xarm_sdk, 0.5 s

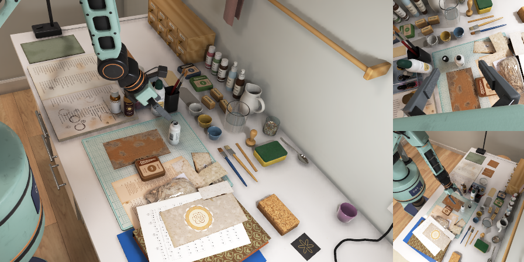R 555 73 174, 60 -7 -80, -9 -100 1, 80. Camera 167 -633 883, 43 57 -70, 86 -49 12
arm.set_servo_cartesian([554.8, 73.5, 173.7, 179.0, -36.9, -4.8])
arm.set_gripper_position(850)

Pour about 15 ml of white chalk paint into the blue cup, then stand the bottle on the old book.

arm.set_servo_cartesian([568.1, 70.7, 103.1, 180.2, -32.9, -2.6])
